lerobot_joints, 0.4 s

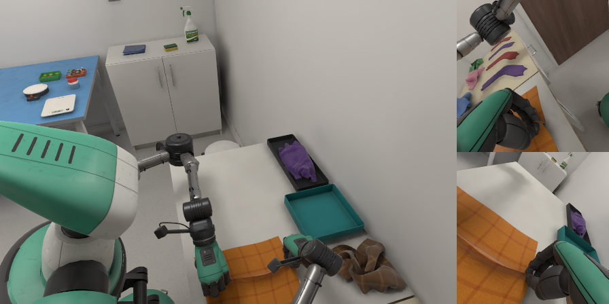R joints 97 36 -68 80 103 -76 -47, 615 -79 32, 0 0 -100, 6 100 0, 0, tips 16 45 122, 21 56 126, 4 53 124, -13 50 122, -27 52 109. L joints 102 32 -80 125 83 -61 6, 376 -82 32, 0 0 -100, -4 100 0, 0, tips 16 -45 121, 22 -57 125, 5 -55 124, -13 -52 122, -28 -54 109. Torso joints 86. Base. Camera 374 -477 802, 16 76 -63, 97 -24 -5
{"right_j1.pos": 97.1, "right_j2.pos": 36.1, "right_j3.pos": -67.7, "right_j4.pos": 80.0, "right_j5.pos": 102.9, "right_j6.pos": -75.7, "right_j7.pos": -47.2, "right_grip.pos": 0, "right_thumb_x.pos": 16.3, "right_thumb_y.pos": 45.2, "right_thumb_z.pos": 122.1, "right_index_x.pos": 21.3, "right_index_y.pos": 56.3, "right_index_z.pos": 125.6, "right_middle_x.pos": 3.6, "right_middle_y.pos": 52.6, "right_middle_z.pos": 124.2, "right_ring_x.pos": -12.6, "right_ring_y.pos": 49.9, "right_ring_z.pos": 122.0, "right_little_x.pos": -27.4, "right_little_y.pos": 52.1, "right_little_z.pos": 109.4, "left_j1.pos": 101.6, "left_j2.pos": 31.7, "left_j3.pos": -80.3, "left_j4.pos": 125.4, "left_j5.pos": 82.8, "left_j6.pos": -61.3, "left_j7.pos": 5.6, "left_grip.pos": 0, "left_thumb_x.pos": 15.6, "left_thumb_y.pos": -44.9, "left_thumb_z.pos": 121.1, "left_index_x.pos": 21.8, "left_index_y.pos": -57.2, "left_index_z.pos": 125.0, "left_middle_x.pos": 4.6, "left_middle_y.pos": -54.9, "left_middle_z.pos": 123.8, "left_ring_x.pos": -12.6, "left_ring_y.pos": -51.7, "left_ring_z.pos": 122.0, "left_little_x.pos": -27.8, "left_little_y.pos": -53.8, "left_little_z.pos": 109.4, "t1.pos": 86.3, "forward.pos": 0.0, "left.pos": 0.0, "turn_left.pos": 0.0}

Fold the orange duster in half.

{"right_j1.pos": 99.3, "right_j2.pos": 35.5, "right_j3.pos": -66.4, "right_j4.pos": 79.3, "right_j5.pos": 103.6, "right_j6.pos": -78.3, "right_j7.pos": -45.9, "right_grip.pos": 0, "right_thumb_x.pos": 18.1, "right_thumb_y.pos": 67.0, "right_thumb_z.pos": 111.2, "right_index_x.pos": 19.9, "right_index_y.pos": 39.5, "right_index_z.pos": 119.0, "right_middle_x.pos": 4.4, "right_middle_y.pos": 47.2, "right_middle_z.pos": 122.1, "right_ring_x.pos": -12.6, "right_ring_y.pos": 48.9, "right_ring_z.pos": 122.0, "right_little_x.pos": -27.4, "right_little_y.pos": 51.1, "right_little_z.pos": 109.4, "left_j1.pos": 103.8, "left_j2.pos": 31.1, "left_j3.pos": -77.2, "left_j4.pos": 124.9, "left_j5.pos": 86.4, "left_j6.pos": -63.8, "left_j7.pos": 5.9, "left_grip.pos": 0, "left_thumb_x.pos": 18.4, "left_thumb_y.pos": -62.3, "left_thumb_z.pos": 112.5, "left_index_x.pos": 20.2, "left_index_y.pos": -42.3, "left_index_z.pos": 119.0, "left_middle_x.pos": 4.1, "left_middle_y.pos": -50.7, "left_middle_z.pos": 121.6, "left_ring_x.pos": -12.6, "left_ring_y.pos": -51.5, "left_ring_z.pos": 121.9, "left_little_x.pos": -27.7, "left_little_y.pos": -53.8, "left_little_z.pos": 109.4, "t1.pos": 86.4, "forward.pos": 0.1, "left.pos": -0.1, "turn_left.pos": 0.0}
